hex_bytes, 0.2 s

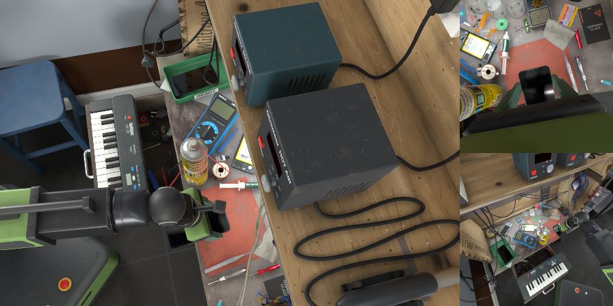R 2 948 202, 34 93 10, 30 -1 -95, 76. Camera 1024, 5 92 38, 100 -5 0

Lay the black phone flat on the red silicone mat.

96081C8C581F6E880B5DF
